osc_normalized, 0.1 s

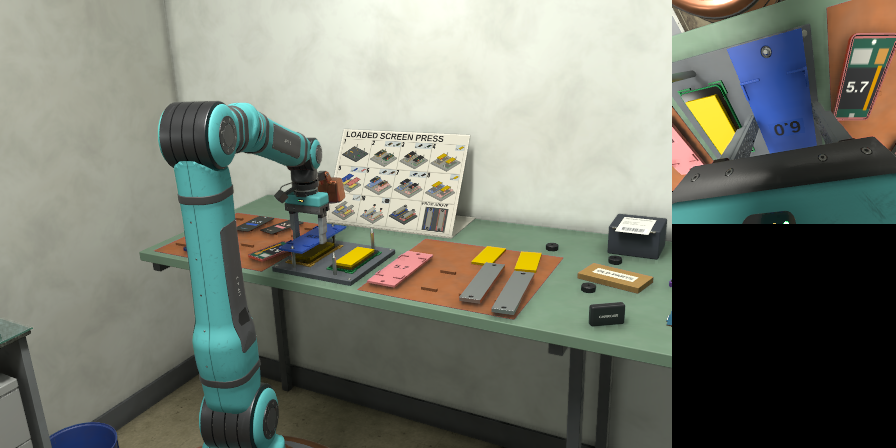R 570 -33 69, 0 0 -100, 33 94 0, 74. Base. Camera -1101 -532 683, 92 23 -32, 22 -97 -7

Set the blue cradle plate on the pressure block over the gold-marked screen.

[-0.001, 0.002, -0.005, 0.000, 0.000, 0.000, -0.20, 0.000, 0.000, 0.000]
